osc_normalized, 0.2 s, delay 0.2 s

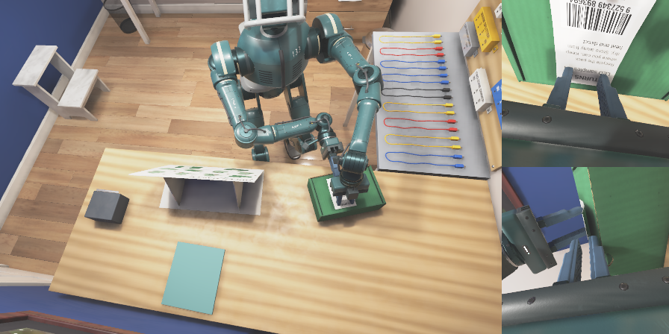R 567 86 102, 99 -6 -16, -16 1 -99, 12. L 671 79 97, 28 -3 -96, 13 99 0, 34. Base. Camera 883 -205 1035, -42 -1 -91, 22 97 -11

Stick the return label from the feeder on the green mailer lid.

[-0.081, -0.239, 0.121, -0.001, 0.109, 0.123, 0.27, -0.006, 0.002, 0.056, 0.000, 0.000, 0.000, 0.38, 0.000, 0.000, 0.000]
